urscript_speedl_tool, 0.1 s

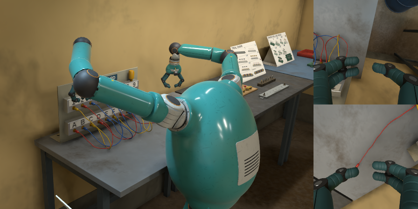R 123 676 2040, -1 100 9, -99 0 -17, 24, tips 0 -21 129, 12 20 130, -12 20 130. L -288 557 1441, -4 100 1, -54 -1 -84, 24, tips 0 21 129, 12 -20 130, -12 -20 131. Base. Camera 861, 2 36 93, 100 -5 0

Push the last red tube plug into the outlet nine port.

speedl(in_tool([-0.139, -0.067, 0.193, 0.11, -0.10, 1.01]), a=5) # right
rq_move(206) # right
set_thumb([0.000, 0.000, 0.000]) # right
set_index([0.000, 0.000, 0.000]) # right
set_middle([0.000, 0.000, 0.000]) # right
speedl(in_tool([0.000, 0.000, 0.000, 0.00, 0.00, 0.00]), a=5) # left
rq_move(207) # left
set_thumb([0.000, 0.000, 0.000]) # left
set_index([0.000, 0.000, 0.000]) # left
set_middle([0.000, 0.000, 0.000]) # left
set_base([0.000, 0.000, 0.00])
